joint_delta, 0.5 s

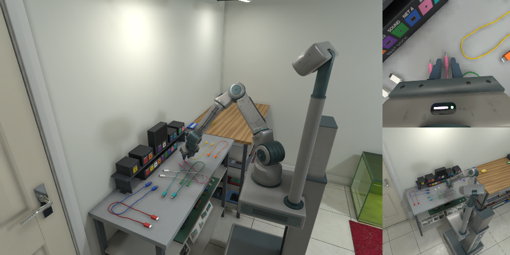R joints -135 -46 -124 123 -97 53 118, 561 -72 42, 37 -33 -87, -66 -75 0, 22. Torso joints 472. Base. Camera 65 1116 848, 33 -85 -42, -93 -36 0

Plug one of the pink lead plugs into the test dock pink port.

R511439508498440524517500 T501 B500500500
